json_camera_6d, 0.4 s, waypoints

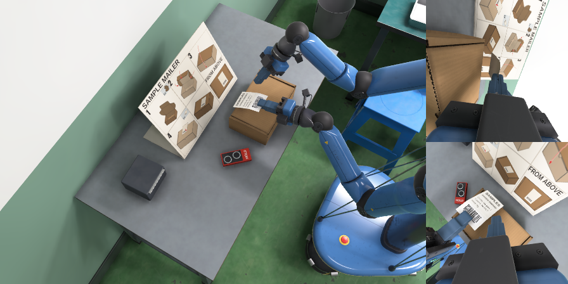R 166 -224 1428, -47 57 67, -43 -82 39, 0. L 175 -137 1417, -84 -32 43, -22 -51 -83, 0. Base. Camera 2180, -3 -43 -90
{"right": {"position": [0.166, -0.224, 1.428], "rotation": [-0.770, 0.104, -0.630, -0.427, -0.817, 0.388], "gripper": 0.000}, "left": {"position": [0.175, -0.137, 1.417], "rotation": [-0.487, 0.796, -0.361, -0.223, -0.512, -0.829], "gripper": 0.000}, "base": [0.000, 0.000, 0.000]}

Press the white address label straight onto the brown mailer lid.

{"right": {"position": [0.166, -0.223, 1.428], "rotation": [-0.770, 0.109, -0.629, -0.426, -0.821, 0.380], "gripper": 0.000}, "left": {"position": [0.216, -0.171, 1.438], "rotation": [-0.491, 0.793, -0.359, -0.226, -0.515, -0.827], "gripper": 0.000}, "base": [0.000, 0.000, 0.000]}
